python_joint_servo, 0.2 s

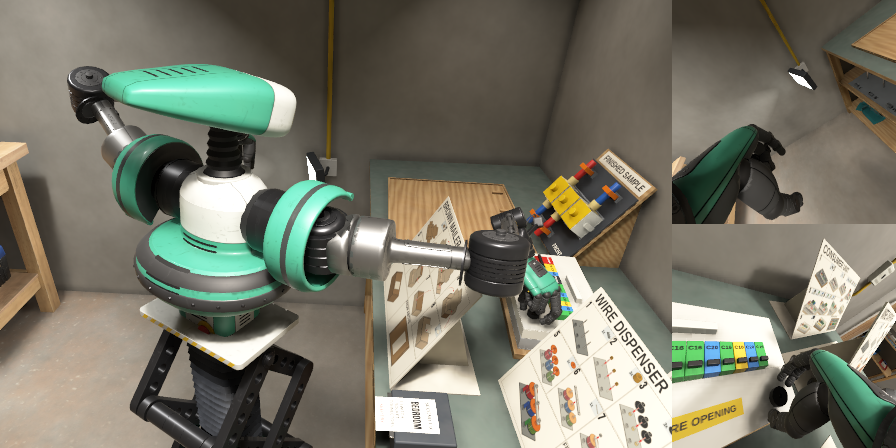R joints 102 75 -113 91 62 -97 126, 426 -547 102, 0 0 -100, -32 -95 0, 40, tips 15 19 125, 24 74 125, 6 74 126, -10 40 66, -22 39 59. L joints -7 116 21 136 76 -76 95, 404 290 250, 1 -1 -100, -83 -56 0, 38, tips 15 -10 124, 16 -83 126, 7 -44 74, -10 -41 66, -21 -39 59. Torso joints 305. Base. Camera -586 -634 826, 74 46 -49, 54 -84 3
right.servo_j([1.786, 1.312, -1.975, 1.585, 1.074, -1.687, 2.193])
right.gripper.move(0.040)
right.move_thumb(0.015, 0.019, 0.125)
right.move_index(0.024, 0.074, 0.125)
right.move_middle(0.006, 0.074, 0.126)
right.move_ring(-0.010, 0.040, 0.066)
right.move_little(-0.022, 0.039, 0.059)
left.servo_j([-0.130, 2.033, 0.360, 2.379, 1.321, -1.328, 1.655])
left.gripper.move(0.038)
left.move_thumb(0.015, -0.010, 0.124)
left.move_index(0.016, -0.083, 0.126)
left.move_middle(0.007, -0.044, 0.074)
left.move_ring(-0.010, -0.041, 0.066)
left.move_little(-0.021, -0.039, 0.059)
torso.move(0.305)
base.move(0.000, 0.000, 0.000)

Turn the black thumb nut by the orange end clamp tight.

right.servo_j([1.795, 1.498, -1.964, 1.789, 0.884, -1.457, 1.805])
right.move_thumb(0.015, 0.019, 0.124)
right.move_little(-0.021, 0.039, 0.059)
left.servo_j([-0.130, 2.033, 0.359, 2.380, 1.320, -1.328, 1.656])
left.move_thumb(0.014, -0.010, 0.124)
left.move_index(0.016, -0.084, 0.126)
left.move_ring(-0.010, -0.041, 0.065)
